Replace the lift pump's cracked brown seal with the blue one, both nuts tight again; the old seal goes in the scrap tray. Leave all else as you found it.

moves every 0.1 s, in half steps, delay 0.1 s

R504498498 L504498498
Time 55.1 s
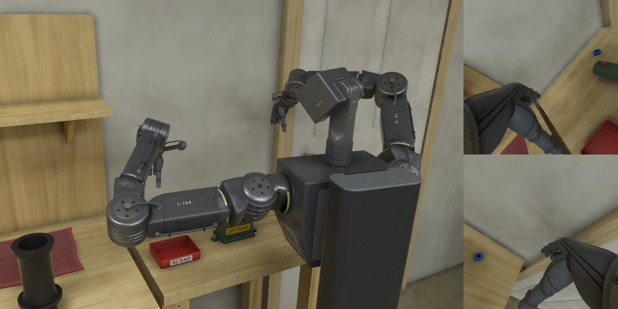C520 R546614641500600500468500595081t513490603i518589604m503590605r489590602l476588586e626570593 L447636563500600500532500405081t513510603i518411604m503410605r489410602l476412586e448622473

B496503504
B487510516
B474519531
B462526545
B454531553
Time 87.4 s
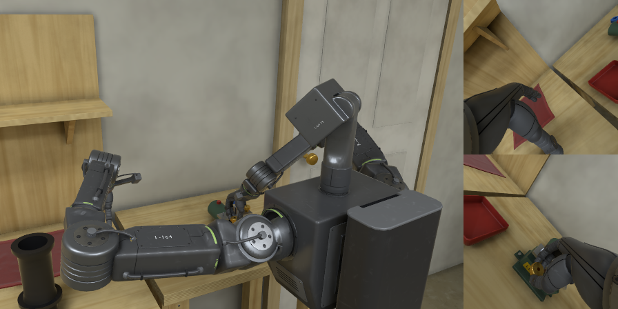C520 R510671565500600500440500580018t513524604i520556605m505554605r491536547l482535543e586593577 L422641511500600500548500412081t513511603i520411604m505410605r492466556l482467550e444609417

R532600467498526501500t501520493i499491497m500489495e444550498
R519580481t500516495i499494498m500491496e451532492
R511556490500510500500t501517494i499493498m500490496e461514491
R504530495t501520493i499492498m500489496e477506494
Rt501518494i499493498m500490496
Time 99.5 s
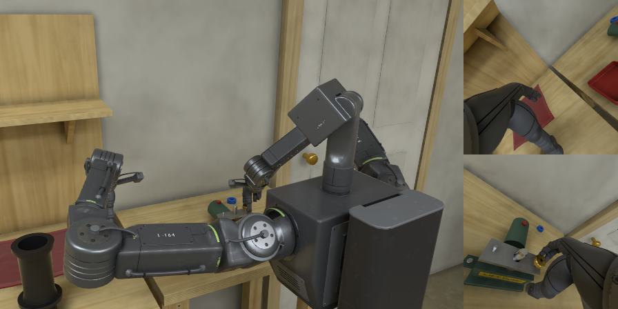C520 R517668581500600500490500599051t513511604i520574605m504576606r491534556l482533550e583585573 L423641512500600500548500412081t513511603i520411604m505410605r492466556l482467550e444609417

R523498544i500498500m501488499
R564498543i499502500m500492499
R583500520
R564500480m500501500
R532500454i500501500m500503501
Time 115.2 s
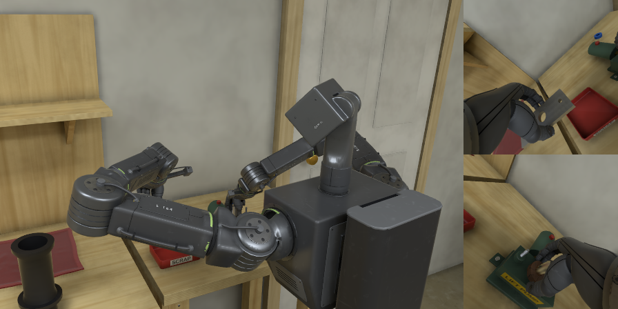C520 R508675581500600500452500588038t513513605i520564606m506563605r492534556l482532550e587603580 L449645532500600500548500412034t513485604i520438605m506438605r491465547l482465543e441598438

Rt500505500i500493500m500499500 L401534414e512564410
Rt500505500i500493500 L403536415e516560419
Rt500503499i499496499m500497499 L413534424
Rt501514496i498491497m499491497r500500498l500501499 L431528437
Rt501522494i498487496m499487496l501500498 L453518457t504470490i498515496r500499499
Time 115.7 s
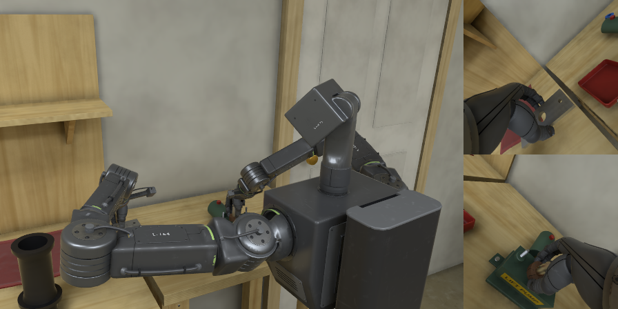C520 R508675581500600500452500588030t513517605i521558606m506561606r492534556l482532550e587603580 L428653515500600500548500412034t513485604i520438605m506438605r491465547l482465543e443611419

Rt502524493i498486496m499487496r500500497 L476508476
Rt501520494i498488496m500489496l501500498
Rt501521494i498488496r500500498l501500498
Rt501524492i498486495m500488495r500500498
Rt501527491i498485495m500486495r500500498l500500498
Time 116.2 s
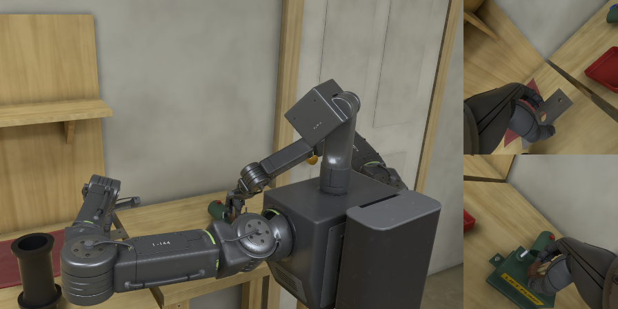C520 R508675581500600500452500588027t513519604i520557606m505559605r492534552l483533547e588603580 L421656510500600500548500412034t514485604i520438605m506438605r491464547l482465543e445615415

Rr500500498l500500498
Rt500520495i498489497m500490497r500500498l500500498
Rt501520494r500500498
Rr500501498l500501499 L507496501
Rl500501499 Lt501470490
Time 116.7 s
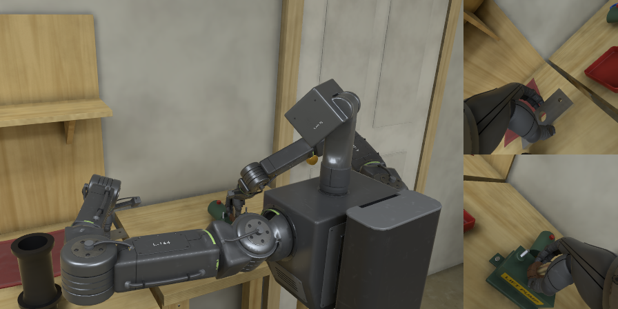C520 R508675581500600500452500588027t513519605i520557605m505559605r492533549l483533545e587603580 L421656510500600500548500412034t514485604i520438605m506438605r491464547l482465543e445615415

L507496501
hold
Rr499501499l500501499
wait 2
R504482500
R504466500t501521493i499488496m500489496r500501499
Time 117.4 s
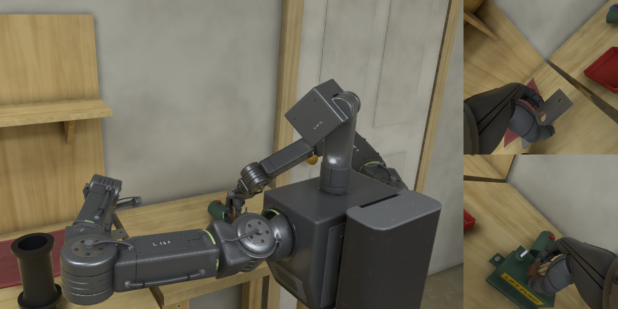C520 R508675581500600500452500588027t513519604i520557606m505559605r491535547l482535543e587603580 L422656510500600500548500412034t513485604i520438605m506438605r491464547l482465543e445615415

R505452502t501523493i498486496m500488496
R504448500t501526491i498485495m500486494
R504460500t502529489i498484494m499484493
Rt502531488i498483494
R504482500t503531488
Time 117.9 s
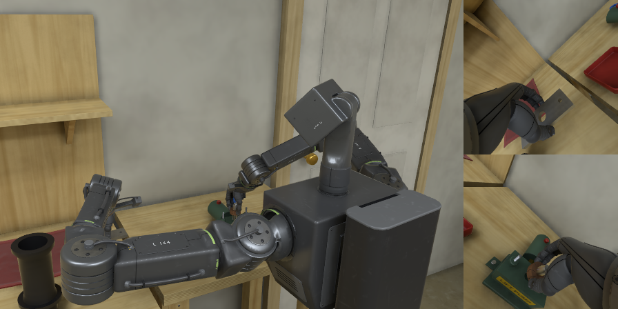C520 R508669581500600500452500588026t512519604i521556605m505559605r491536547l482535543e589600580 L422656510500600499548500412034t513485604i520438605m506438605r491464547l482465543e445615415

Re496490497 L504496500
hold
hold
R504494498
R504492498
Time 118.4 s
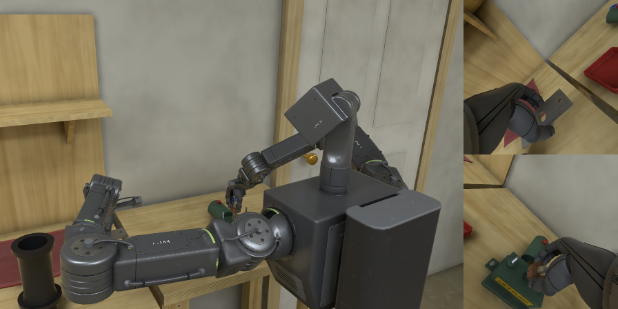C520 R508667581500600500452500588026t512519604i522556605m505559605r491536547l482535543e589598580 L422656510500600500548500412034t513485604i520438605m506438605r491464547l482465543e445614415

R504476498
R504454498
R501430497500498500500e505464488
R494416492500494500500t505531488m500484493e500444479
R466420470500488500500e474442473
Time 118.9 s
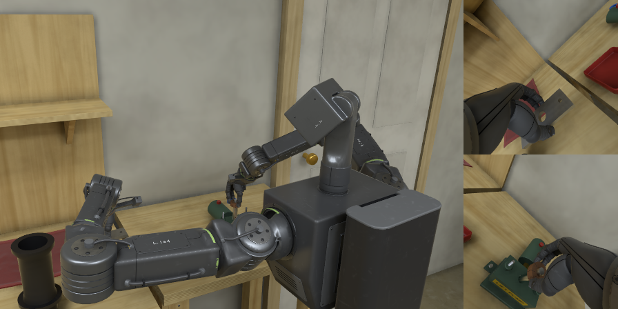C520 R508662581500600500452500588026t511519604i521555605m505559605r491536547l482535543e590596579 L422656510500600499548500412034t513485604i520438605m506438605r491464547l482465543e445614415

R435438449501480502500e444456471
R408478429501474502500e414484473
R397520421500470500500e397512475
R396554422500470500500
R398570422500470500500e394560479
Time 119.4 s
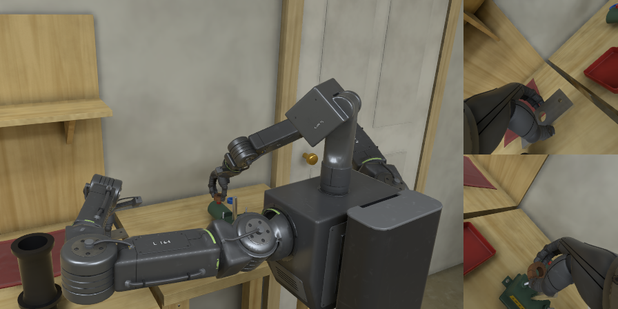C520 R493654570500600500439500579025t512519604i522555605m506559605r491536547l482535543e580588574 L422656510500600500548500412034t513485604i520438605m506438605r491464547l482465543e445614415

R403580422501470502500e397570475
R405584423499470503500e400574469
R409588426499470503500t506531488e405572462
R414588430499472503500e414584462
R428578441501480502500e429586465
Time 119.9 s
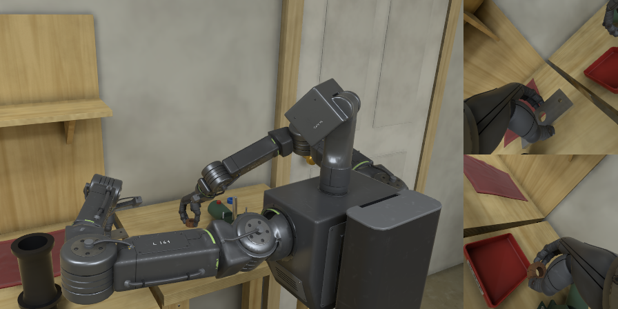C520 R472670555501600500424500565026t513519604i522555605m506559605r491536547l482535543e559600568 L422656510500600499548500412034t513485604i520438605m506438605r491464547l482465543e444614415

R445562456e450588474
R470538473e471562484
Re484534490
hold
hold
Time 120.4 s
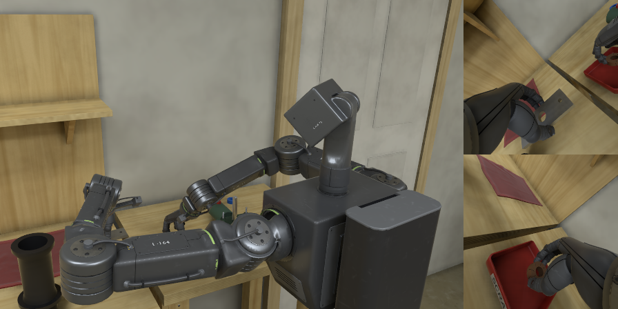C520 R463680548500600500420500560026t514519604i522555605m506559605r491536547l482535543e549614563 L422656510500600500548500412034t513485604i520438605m506438605r491464547l482465543e444615415

hold
hold
R502524499e497528499
R502544499e498556501 Le499498503
R503556501e497574499
R504548500e505570502
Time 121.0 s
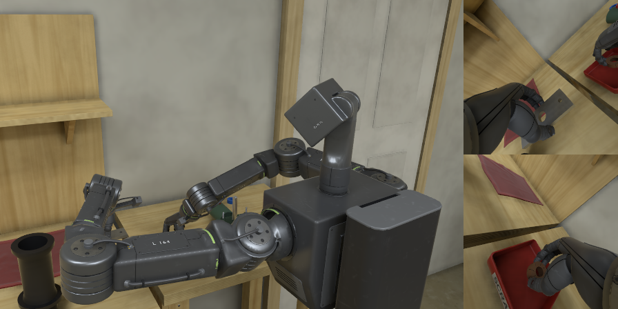C520 R463682548500600501420500560026t514519604i522555605m506559605r491536547l482535543e549617563 L422656510500600500548500412034t513485604i520438605m506438605r491464547l482465543e444614415

R504530500e502548499
Re502526499
hold
hold
hold
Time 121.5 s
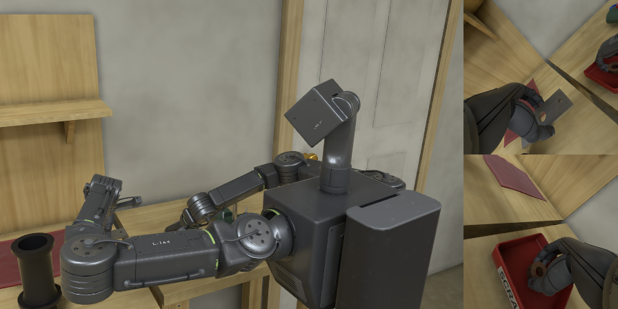C520 R463689548500600501420500560026t514519604i522555605m506559605r491536547l482535543e550626563 L422656510500600500548500412034t513485604i520438605m506438605r491464547l482465543e445614415

R503492501
hold
hold
R504498498
Ri496483494m499485495
Rt504530488i496484494m499486495
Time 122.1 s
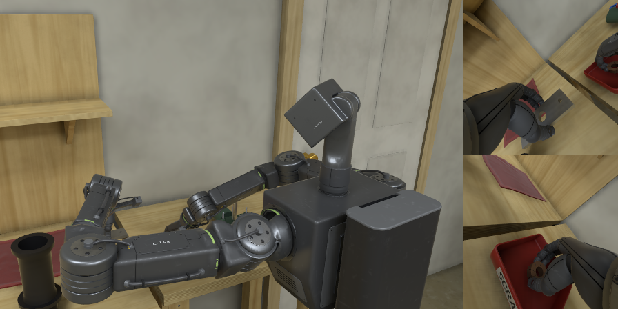C520 R463689548500600500420500560026t514519604i522555605m506559605r491536547l482535543e550625563 L422656510500600499548500412034t513485604i520438605m506438605r491464547l482465543e444614415

R504506498500498500500t502515496i498492498m500493498
R502508499500496500500t500499500i501500500m501500500e502516499
R503508501i501501500m501501500e502520499
R503504501500496500500t500499500i501502500m500502500
R503486501t500499500i500502500m500502500e503510501
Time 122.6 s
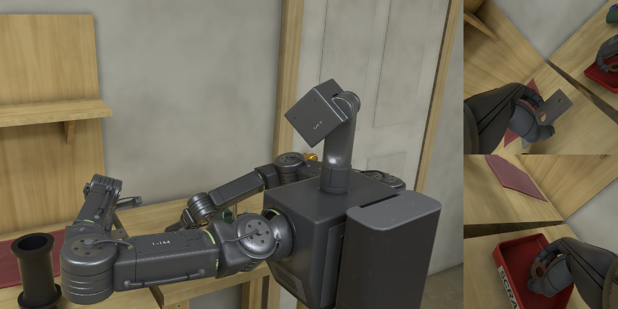C520 R463690548500600500419500559029t514517605i521556605m506559605r491536547l482535543e550627563 L422656510500600500548500412034t513485604i520438605m506438605r491464547l482465543e444614415

R504460500t500498500i500504500m500503500e508492507
R513434520500502500500t499493500i499510500m500509500r500500501l500498502e516466517
R527418551500508500500t499492500i499511500m500510500r500498505l500498505e535448531
R543422586500512500500t499494500i499508500m499506500r500499504l500499503e549446542
R554438612500516500500t500498500r500499506l500500502
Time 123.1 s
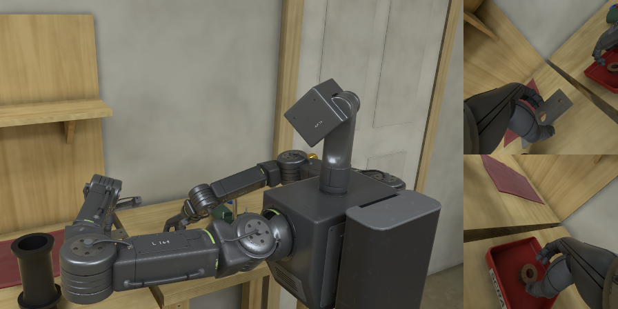C520 R464682551500600500419500559044t513511605i521566605m506568605r491535548l482533545e553624566 L422656510500600500548500412034t513485604i520438605m506438605r491464547l482465543e444614415

R560454627500518500500i499501500l501500501
R564466634500520500500r500499504
R564474634500520500500r500500502l500500501
R565480633500520500500r500500501l500500501
R566486635500520500500l500500501
